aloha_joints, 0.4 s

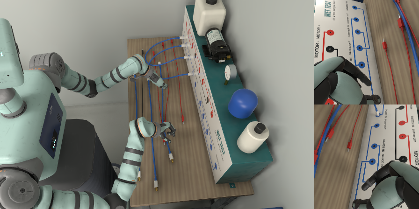R joints 49 11 -51 96 32 -94 34, 508 42 131, 45 -33 -83, 62 79 2, 11, tips 13 22 105, 13 56 106, 6 37 62. L joints 15 20 14 113 59 -92 -32, 501 344 133, 43 36 -83, -65 76 -1, 11, tips 13 -22 104, 13 -56 106, 6 -37 62. Torso joints 293. Base. Camera 408 -380 1011, 5 57 -82, 100 -8 0
[0.253, 0.358, 0.241, 1.971, 1.037, -1.612, -0.552, 0.14, 0.013, -0.022, 0.104, 0.013, -0.056, 0.106, 0.006, -0.037, 0.062, 0.850, 0.193, -0.886, 1.681, 0.560, -1.647, 0.587, 0.14, 0.013, 0.022, 0.105, 0.013, 0.056, 0.106, 0.006, 0.037, 0.062, 0.293, 0.000, 0.000, 0.000]

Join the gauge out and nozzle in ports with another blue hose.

[0.261, 0.248, 0.236, 2.007, 0.714, -1.608, -0.337, 0.14, 0.013, -0.023, 0.104, 0.012, -0.056, 0.105, 0.006, -0.037, 0.062, 0.808, 0.050, -0.835, 1.602, 0.425, -1.883, 0.820, 0.15, 0.012, 0.022, 0.105, 0.013, 0.057, 0.106, 0.005, 0.037, 0.061, 0.293, 0.000, 0.000, 0.000]
